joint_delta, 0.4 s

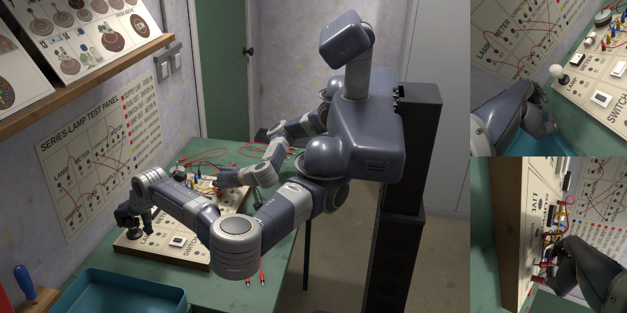R joints 29 55 -107 112 -11 -111 32, 450 -155 61, 33 -77 -54, 92 39 0, 0, tips 11 36 105, 19 55 107, 7 45 63, -10 43 56, -22 42 51. L joints 63 96 -91 91 94 -52 4, 553 264 160, 0 0 -100, -90 43 0, 10, tips 18 -29 106, 18 -65 108, 6 -43 74, -10 -41 66, -22 -39 59. Torso joints 574. Base. Camera 15 1000 874, 28 -82 -50, -95 -30 -5

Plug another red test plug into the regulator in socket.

R498498500494500503502500t508516492i503488492m500500500r500499500l500500500 L500500500500500500499499t500500500i500500500m500500500r500500500l500500500 B500500500
